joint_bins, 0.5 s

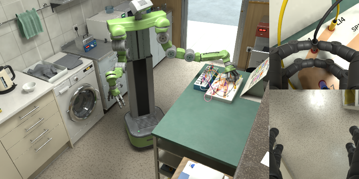R joints 26 -37 95 56 113 157 58, 397 -342 905, -2 3 -100, 87 48 0, 126, tips 18 -74 147, 18 74 147, -18 74 147, -18 -74 147. L joints 67 24 39 32 63 -90 52, 457 715 862, 66 7 -75, 10 -99 0, 6, tips 18 12 131, 18 -11 131, -18 -6 130, -18 6 130. Torso joints 669. Base. Camera 1962 -517 2111, -80 17 -57, 27 96 -9

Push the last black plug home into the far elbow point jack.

128 128 128 128 128 128 128 255 128 128 128 128 128 128 128 128 128 128 128 128 127 128 128 128 127 129 128 0 128 128 128 128 128 128 128 128 128 128 128 128 128 128 128 128
